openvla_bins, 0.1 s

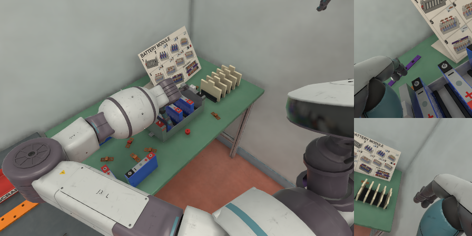R 582 -375 725, 2 66 75, -50 -65 58, 119, tips 21 -13 152, 30 130 154, 6 130 155. L -100 -22 974, 0 65 76, 71 53 -46, 119, tips 22 37 138, 30 -151 138, 6 -152 139. Base. Camera 850, -2 -66 -75

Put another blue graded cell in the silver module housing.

128 128 128 128 128 128 255 128 128 128 128 128 128 128 128 128 121 140 118 128 130 129 255 128 128 128 128 128 128 128 128 128 128 128 128
